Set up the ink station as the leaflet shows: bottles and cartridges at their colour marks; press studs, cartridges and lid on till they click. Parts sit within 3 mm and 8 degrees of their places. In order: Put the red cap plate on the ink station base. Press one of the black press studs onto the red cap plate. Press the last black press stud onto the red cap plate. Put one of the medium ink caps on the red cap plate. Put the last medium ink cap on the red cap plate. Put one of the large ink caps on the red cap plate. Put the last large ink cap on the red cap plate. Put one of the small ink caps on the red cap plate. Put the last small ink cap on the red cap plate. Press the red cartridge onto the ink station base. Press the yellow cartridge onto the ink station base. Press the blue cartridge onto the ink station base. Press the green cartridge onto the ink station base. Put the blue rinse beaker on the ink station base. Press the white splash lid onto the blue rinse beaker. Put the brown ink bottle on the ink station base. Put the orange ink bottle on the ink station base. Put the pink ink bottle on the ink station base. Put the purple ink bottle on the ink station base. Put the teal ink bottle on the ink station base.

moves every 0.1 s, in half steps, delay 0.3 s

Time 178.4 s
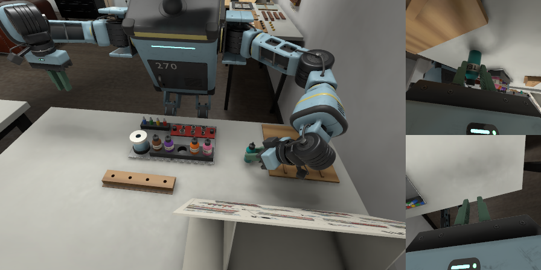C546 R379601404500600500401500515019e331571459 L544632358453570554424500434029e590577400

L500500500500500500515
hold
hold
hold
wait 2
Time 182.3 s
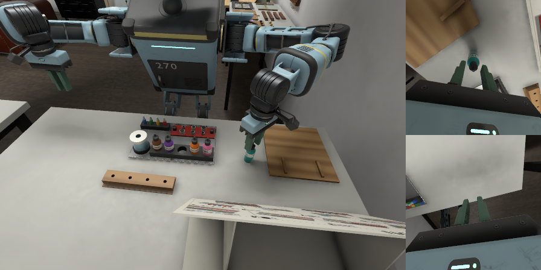C546 R379601404499600500401499515019e331571459 L544624358500600500423500436035e599560410

hold
hold
hold
hold
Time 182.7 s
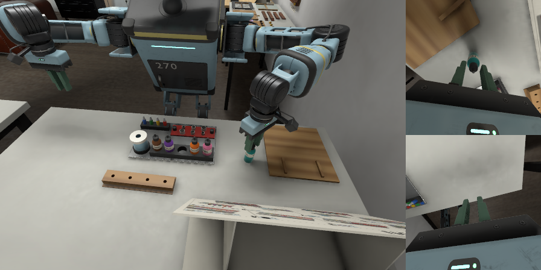C546 R379601404500600500401500515019e331571459 L544624358500600500423500436019e599560410

hold
L500480500
L498458502
L490432501
L477414503e481462493
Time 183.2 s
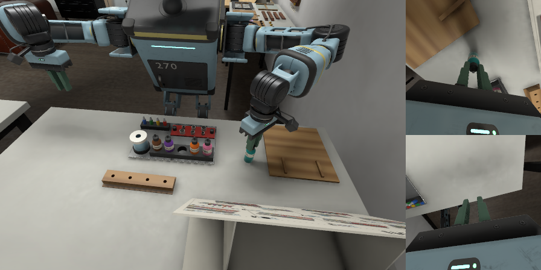C546 R379601404500600500401500515019e331571459 L544623358500600500423500436018e599560410

L457410503e470454486
L439418504e458454478
L421436506e449458471
L406454506e438464464
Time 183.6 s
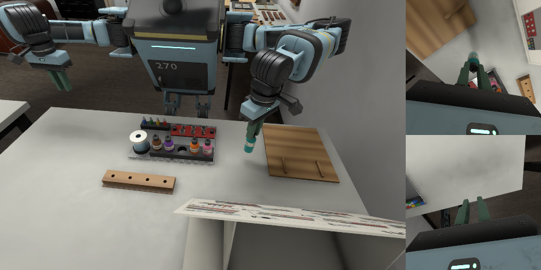C546 R379601404499600500401499515019e331571459 L539606358500600500423500436018e596553409

L398472507e430468461
L396486507500498500500e428474462
L394494506e424480464
L394502506e420484465
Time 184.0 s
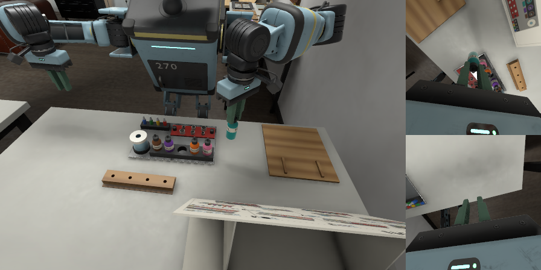C546 R379601404499600500401499515019e331571459 L520595360500600500423500436018e583544402

L398516507
L406534506
L429562505
L455578502
